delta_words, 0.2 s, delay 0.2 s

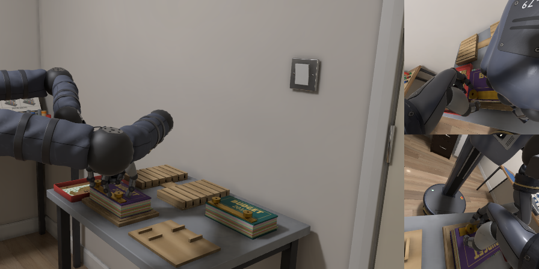R -209 405 1081, -1 100 0, -100 -1 -3, 21, tips 15 22 124, 15 72 126, 7 44 74, -9 40 66, -22 39 60. L -288 404 1172, 1 100 0, -37 0 -93, 21, tips 15 -22 124, 15 -71 125, 7 -44 74, -10 -40 66, -22 -39 59. Base. Camera 482, 1 21 98, 100 -4 0

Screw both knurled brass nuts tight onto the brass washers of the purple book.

R left 1 away 1 tipaway 0 close 3t500502500i500496499m500500500r500500500l500500500 L left 1 down 1 away 1 tipaway 0 close 3t500497500i500502500m500500500r500500499l501500499 B500500500
